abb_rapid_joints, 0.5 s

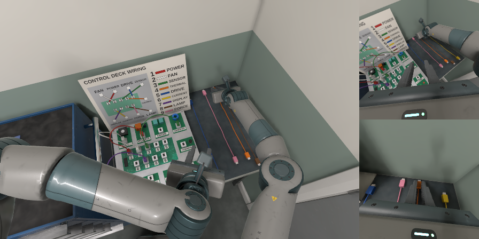R joints 86 37 -105 49 -77 25 -5, 952 -401 19, 74 17 -64, 23 -97 0, 15. L joints 121 -14 -94 100 -109 82 103, 526 -271 259, 69 -20 -69, -27 -96 0, 37. Torso joints 591. Base. Camera 335 -225 805, 49 2 -87, -4 -100 -5
T_ROB_R: MoveAbsJ [86.1,37.3,-105.0,49.2,-77.2,24.8,-4.8], vmax, fine, tool0;
T_ROB_R: g_MoveTo 14.7;
T_ROB_L: MoveAbsJ [120.9,-14.2,-93.7,99.7,-108.5,81.7,103.3], vmax, fine, tool0;
T_ROB_L: g_MoveTo 36.7;
Set_torso [590.8];
Set_base [0.0,0.0,0.0];

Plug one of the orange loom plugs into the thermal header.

T_ROB_R: MoveAbsJ [98.4,44.2,-112.3,64.2,-84.5,33.5,10.0], vmax, fine, tool0;
T_ROB_R: g_MoveTo 0.0;
Set_base [-0.1,0.1,0.0];
